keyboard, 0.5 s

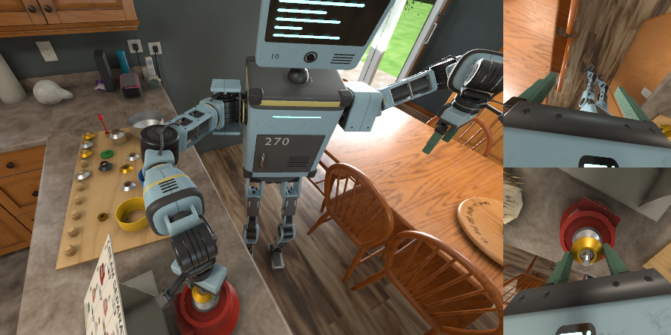R -81 623 212, 1 100 -1, -92 1 40, 57. L 598 409 573, 0 100 0, -84 0 -54, 110. Base. Camera 797, 4 69 72, 100 -6 0

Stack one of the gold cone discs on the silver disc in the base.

R> f39 x5
